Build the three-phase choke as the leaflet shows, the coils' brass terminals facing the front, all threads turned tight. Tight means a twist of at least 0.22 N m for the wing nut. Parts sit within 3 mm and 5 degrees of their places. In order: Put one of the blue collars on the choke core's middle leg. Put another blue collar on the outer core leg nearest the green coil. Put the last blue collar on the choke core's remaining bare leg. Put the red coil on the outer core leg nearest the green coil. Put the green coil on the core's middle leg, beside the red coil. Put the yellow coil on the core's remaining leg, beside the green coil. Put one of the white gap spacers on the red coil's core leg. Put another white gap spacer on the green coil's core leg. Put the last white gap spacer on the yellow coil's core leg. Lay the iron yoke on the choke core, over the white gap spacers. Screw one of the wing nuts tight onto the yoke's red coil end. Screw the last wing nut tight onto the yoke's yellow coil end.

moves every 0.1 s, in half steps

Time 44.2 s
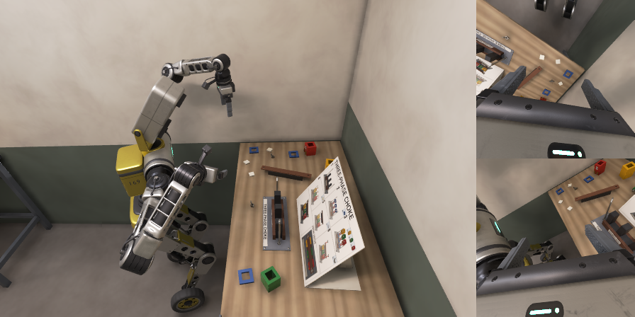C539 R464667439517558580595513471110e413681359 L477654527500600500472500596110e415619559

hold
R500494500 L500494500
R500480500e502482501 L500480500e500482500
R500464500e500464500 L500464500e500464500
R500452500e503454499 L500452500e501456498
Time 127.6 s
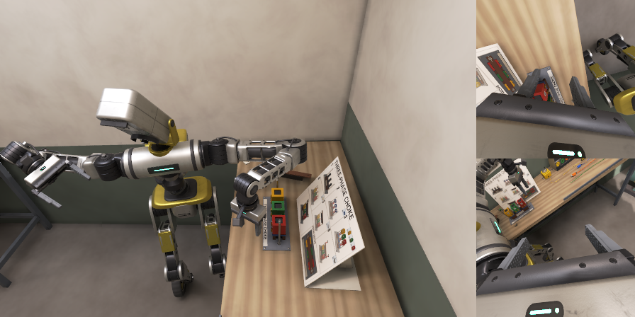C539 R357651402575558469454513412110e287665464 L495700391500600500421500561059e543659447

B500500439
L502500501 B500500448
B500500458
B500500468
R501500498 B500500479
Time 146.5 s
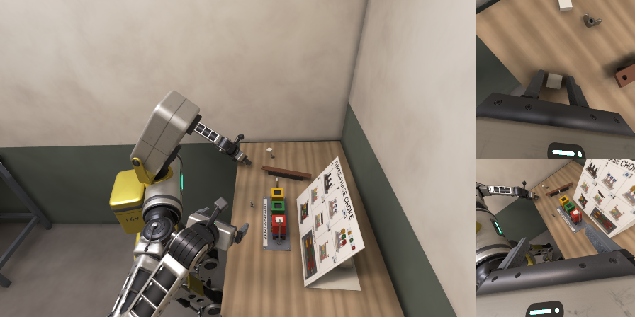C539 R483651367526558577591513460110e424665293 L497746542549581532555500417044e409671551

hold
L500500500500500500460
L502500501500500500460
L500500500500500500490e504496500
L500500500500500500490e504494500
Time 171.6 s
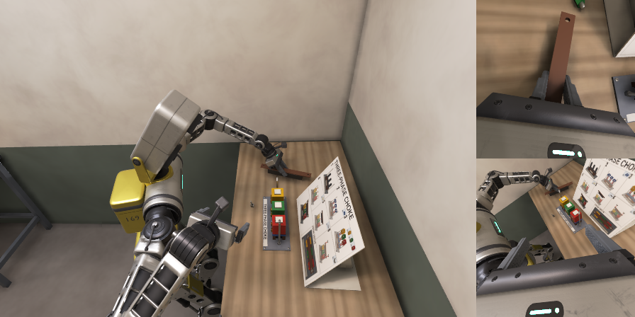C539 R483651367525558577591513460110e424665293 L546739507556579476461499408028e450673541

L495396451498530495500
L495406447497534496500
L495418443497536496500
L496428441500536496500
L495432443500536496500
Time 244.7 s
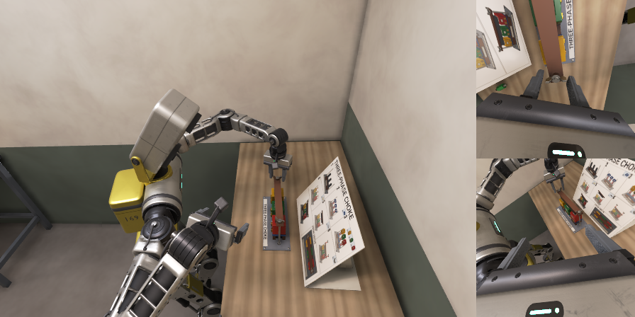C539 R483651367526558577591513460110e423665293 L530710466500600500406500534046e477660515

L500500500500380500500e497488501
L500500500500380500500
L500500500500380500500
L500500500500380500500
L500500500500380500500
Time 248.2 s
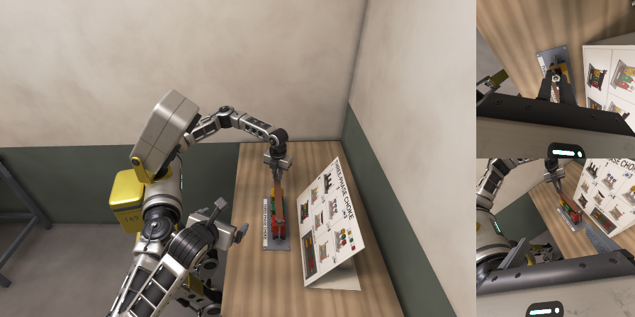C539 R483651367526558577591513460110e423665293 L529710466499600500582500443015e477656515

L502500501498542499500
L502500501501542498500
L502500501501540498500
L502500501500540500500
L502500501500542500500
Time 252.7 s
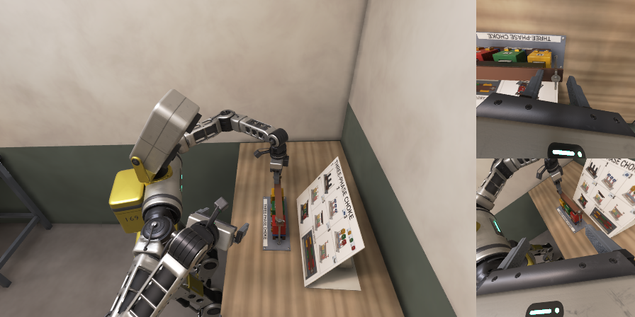C539 R483651367526558577591513460110e423665293 L530710466500600500516500599046e477662515

L500500500500392500500
L500500500500390500500
L500500500500390500500e501492498
L500500500499392502500
L500500500499392502500
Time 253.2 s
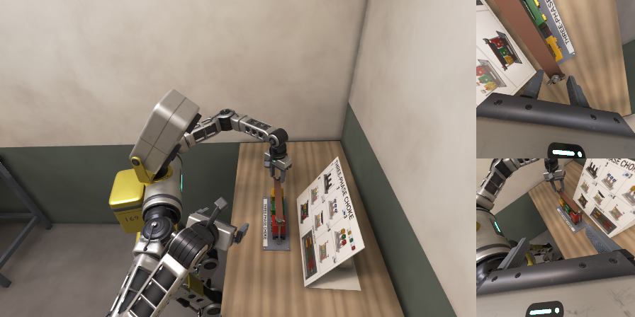C539 R483651367526558577591513460110e423665293 L530710466500600499425500566046e477661515

L500500500500392500500
L500500500502390501500
L499500502502390501500
L500500500500392500500
L500500500500392500500e496488503
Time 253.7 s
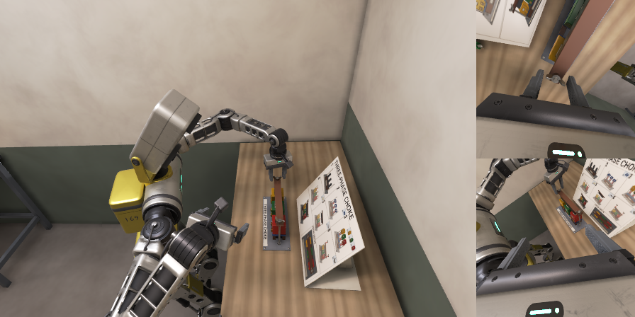C539 R483651367526558577591513460110e423665293 L529710466500600500404500471046e477660515

L500500500500398500500
L500500500500436500500
L500500500500476500500
hold
hold
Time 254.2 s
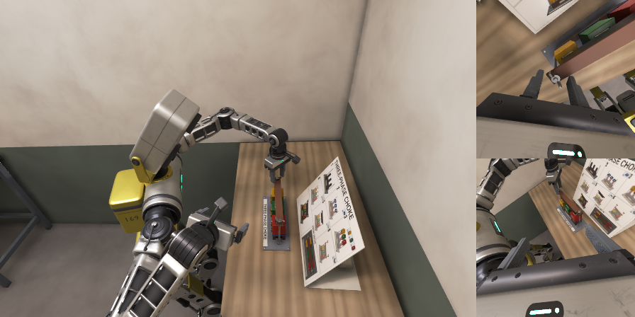C539 R483651367526558577591513460110e423665293 L529710466500600500423500436046e477659515

L500500500500502500460
L500500500500504500460
L500500500500504500471
hold
L500500500500504500500
L500500500500512500500
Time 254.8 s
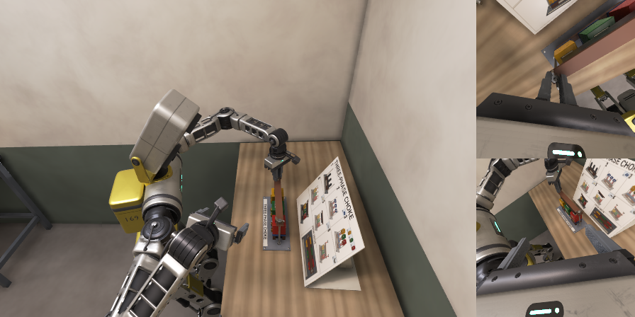C539 R483651367526558577591513460110e423665293 L529710466500600500422500438015e477659515

L500500500500548500500
L500500500500588500500
L500500500500608500500
L500500500500616500500
L500500500500618500500
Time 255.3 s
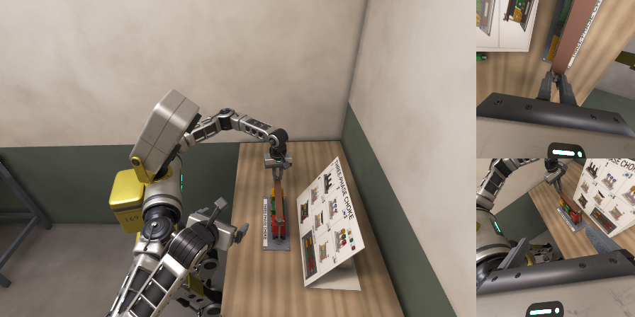C539 R483651367526558577591513460110e423665293 L529710466500600500400500506015e477660515

L502500501498618499500
L502500501498618499500
L502500501498618499500
L502500501498618499500
L502500501498618499500
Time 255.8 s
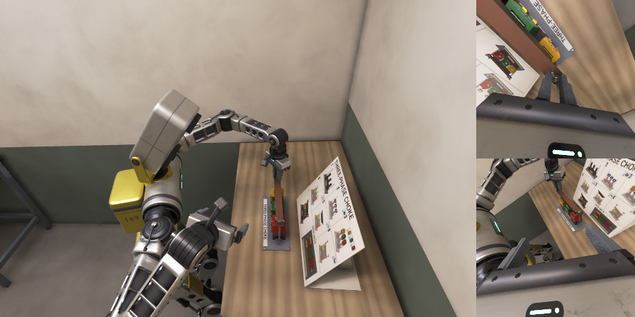C539 R483651367526558577591513460110e423665293 L529710466499600500457500590016e477661515

L502500501499620497500
L502500501499612497500
L501500498500574500500
L498500499500482500500
hold
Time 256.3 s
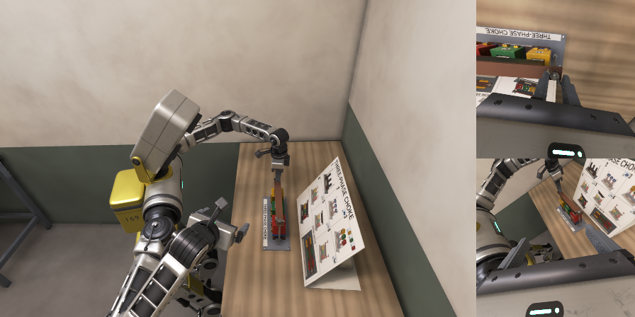C539 R483651367525558577591513460110e423665293 L531710467500600500512500599023e477662515

hold
hold
hold
L498500499500500500500
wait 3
L500500500500500500500
hold
hold
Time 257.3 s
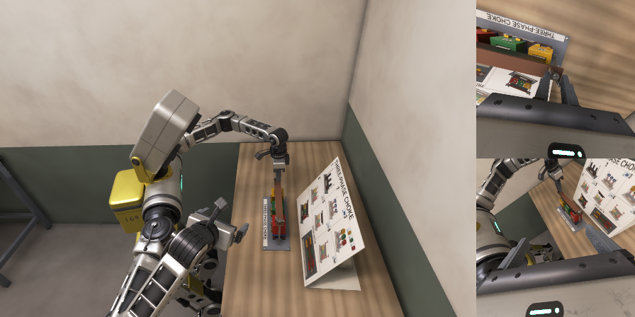C539 R483651367526558577591513460110e423665293 L530710466501600499504501600021e477662516

hold
L500500500500502500525
hold
hold
hold
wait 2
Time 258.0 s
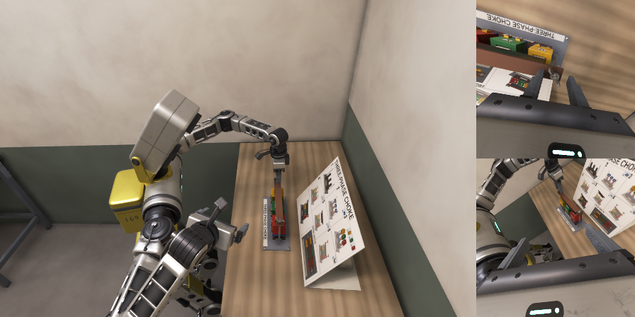C539 R483651367526558577591513460110e423665293 L530710467501600499505501600046e477662516

L493500496501454503500
L488500493501414503500
L491500495502434501500
hold
L500500500500496500500
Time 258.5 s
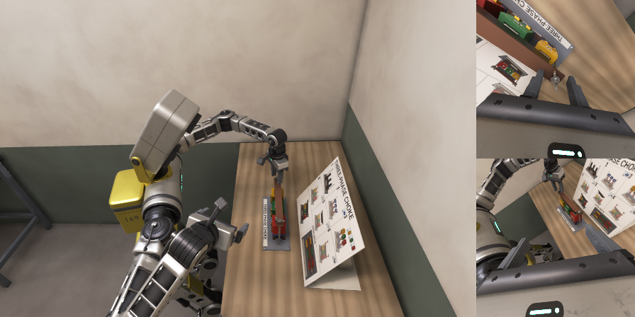C539 R483651367526558577591513460110e423665293 L529710466500600500463500593046e477662516

hold
hold
L500500500500500500460
L500500500500500500460
L500500500500500500460
L500500500500500500484
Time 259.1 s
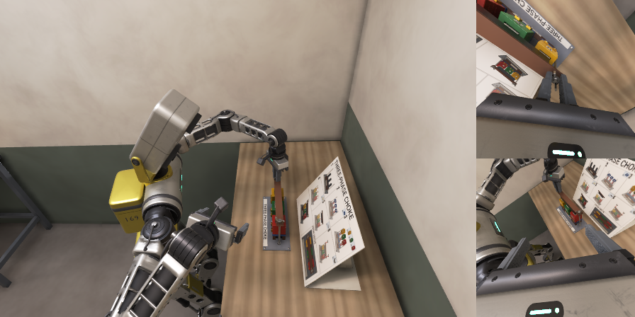C539 R483651367526558577591513460110e423665293 L529710466500600500463500593015e477662516

L500500500500506500500
L500500500500540500500
L500500500500578500500
L500500500500596500500
L498500499500594500500
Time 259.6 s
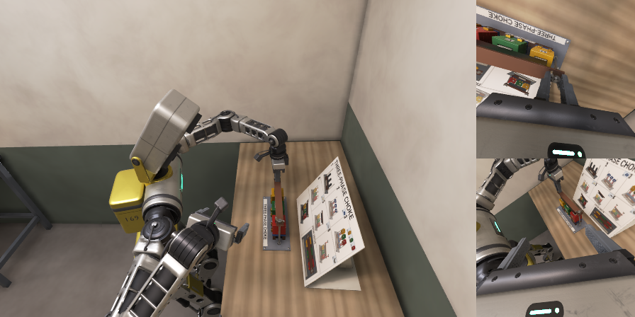C539 R483651367526558577591513460110e423665293 L529710466500600500506500600021e477662515

L500500500500496500500
hold
hold
hold
hold
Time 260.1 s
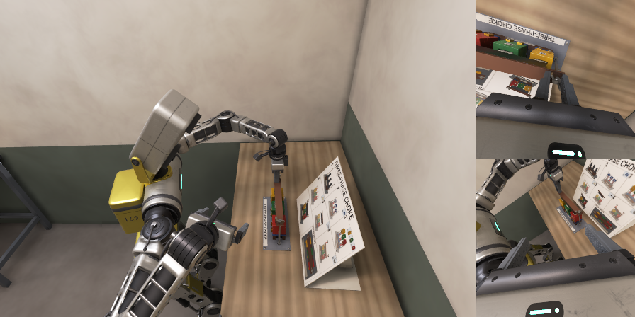C539 R483651367526558577591512460110e423665293 L528710465499600500503500600021e477663515

L504500505499516497500
L504500505499528497500
L504500505498522499500
hold
hold
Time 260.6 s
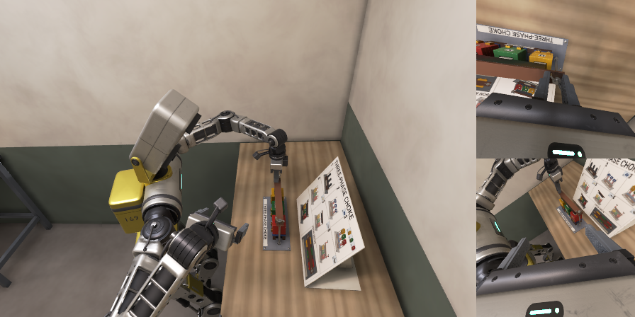C539 R483651367526558577591512460110e423665293 L528710465499600500515500599023e477663515

L502502501500500500500
hold
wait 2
L500500500500500500500
hold
hold
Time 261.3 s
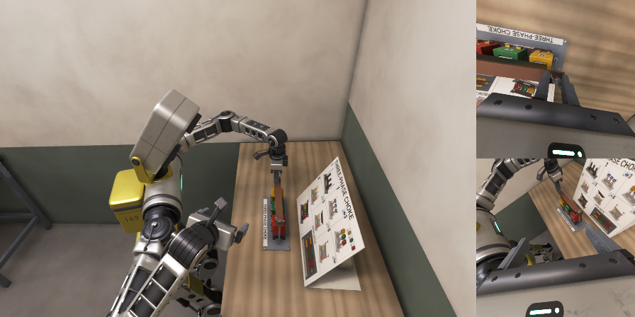C539 R483651367526558577591513460110e423665293 L528710465499600500513500599022e477663515

hold
L500500500500502500516
hold
hold
hold
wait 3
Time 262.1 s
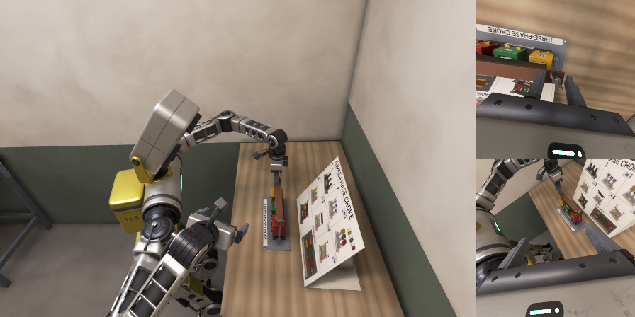C539 R483651367526558577591513460110e423665293 L528710465499600500514500599038e477663515

L504500502498490499500
L509500505499466497500
L511500506501446498500
L505500503500440500500
L500500500500454500500
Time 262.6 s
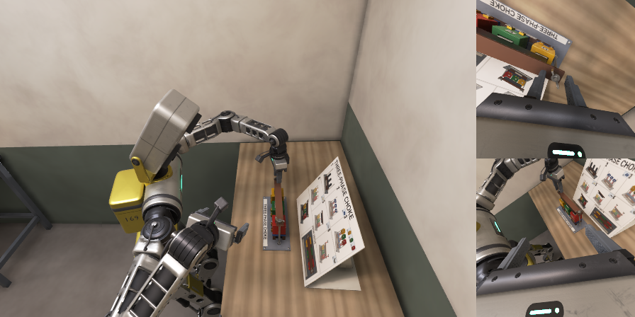C539 R483651367526558577591513460110e423665293 L530710466500600500480500598038e477663515

L500500500500478500500
L500500500
hold
L500500500500502500462
L498500499
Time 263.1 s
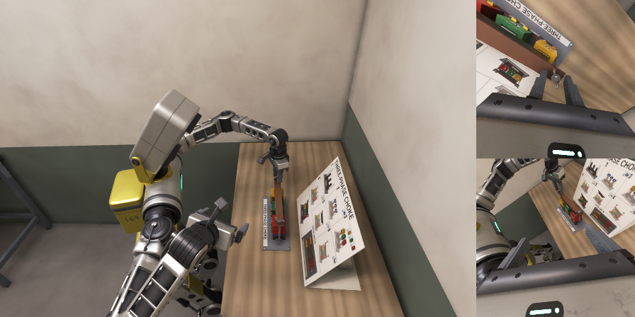C539 R483651367526558577591513460110e423665293 L530710466500600500471500596018e477663515

hold
L496500500500506500500
L496500500500516500500
L496500500499524502500
L497500501499528502500
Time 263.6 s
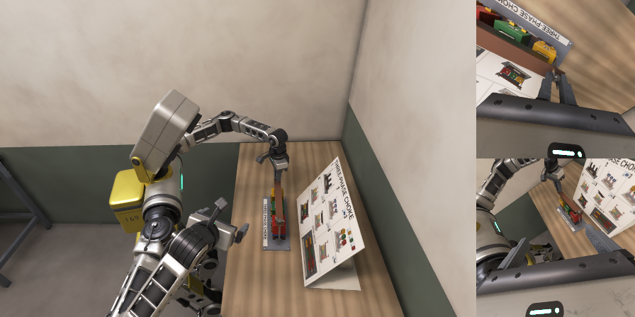C539 R483651367526558577591513460110e423665293 L530710466501600500480500598015e477663515

L497500501500528500500
L498500499500528500500
L498500499500524500500
hold
hold
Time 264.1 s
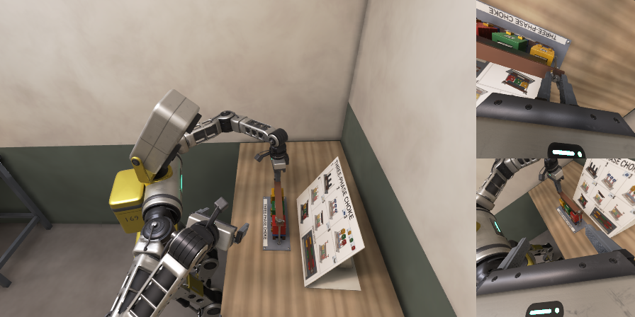C539 R483651367526558577591513461110e423665293 L529710466500600500494500600017e477663515

L500500500500512500529
hold
hold
hold
hold
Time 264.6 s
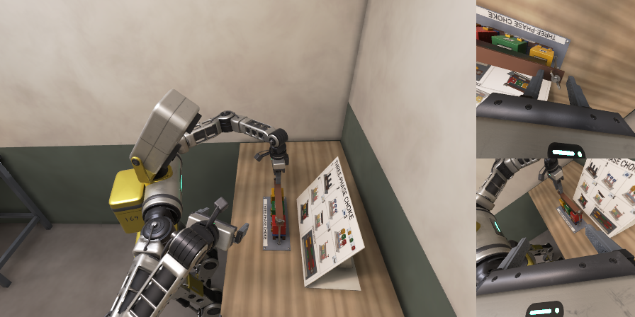C539 R483651367526558577591513460110e423665293 L529710466500600500499500600046e477663515

hold
L486486497
L469472490
L452452483
L441440479500500500514
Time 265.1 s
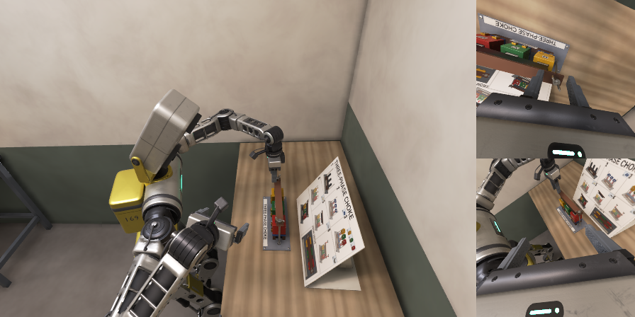C539 R483651367526558577591513461110e423665293 L523705464500600500499500600046e476660517

L436434476
L436438476e487454507
L449450481e486450504
L464464487e491464500
L481482494
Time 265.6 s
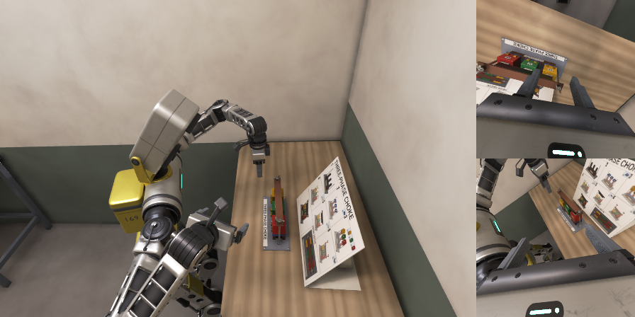C539 R483651367526558577591513461110e423665293 L509690458501600500499500600060e472650519

hold
L500500500
hold
hold
hold
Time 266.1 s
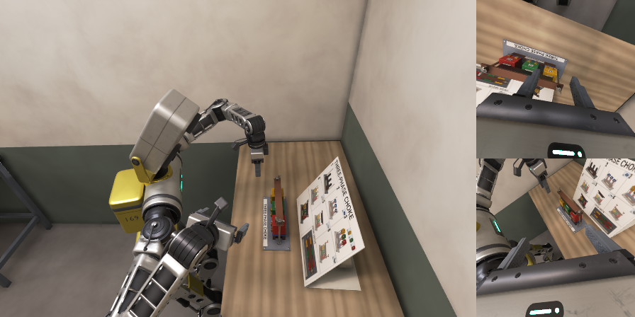C539 R483651367526558577591513460110e423665293 L508689458500600500499500600060e472650519

hold
hold
hold
hold
hold
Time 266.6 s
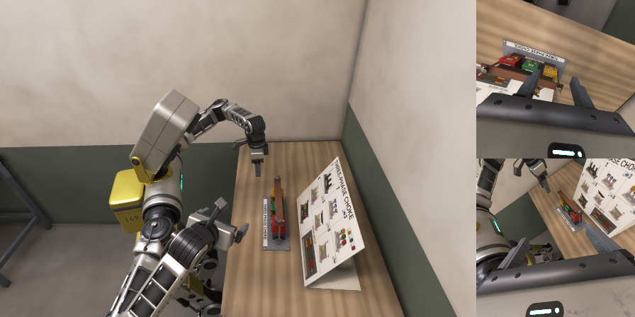C539 R483651367526558577591513460110e423665293 L508689458500600500499500600060e472650519

done
